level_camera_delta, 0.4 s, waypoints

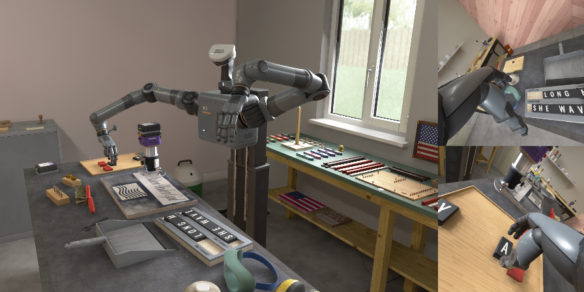R -603 633 2013, 1 100 -2, 58 -2 -81, 54, tips 17 12 123, 27 82 125, 6 82 125, -13 40 66. L 35 300 1236, 0 100 -1, 38 1 93, 96, tips 17 13 122, 29 -106 123, 6 -107 125, -18 -107 121. Base. Camera 674, 0 27 96, 100 -1 0

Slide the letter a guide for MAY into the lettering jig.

R500516500500500500501t500500500i500500500m500500500r500500500 L500500500 B500500500
